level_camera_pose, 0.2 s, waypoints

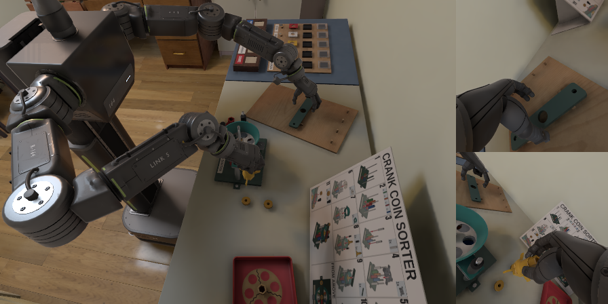R -4 554 356, 0 100 0, 100 0 -1, 14, tips 13 27 104, 20 51 104, 6 54 105, -8 35 48, -18 34 43. L 225 684 704, 2 100 -1, -83 2 55, 66, tips 12 0 104, 20 -78 105, 5 -78 105, -9 -34 55, -18 -33 50. Base. Camera 1556, -8 80 59, 99 10 0
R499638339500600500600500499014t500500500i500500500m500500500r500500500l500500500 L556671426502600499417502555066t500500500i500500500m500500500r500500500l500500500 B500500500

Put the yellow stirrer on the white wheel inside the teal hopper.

R497628353500600500600500498000t501519493i498492497m499489496r500499501 L556671426502600499416502554066r500500499
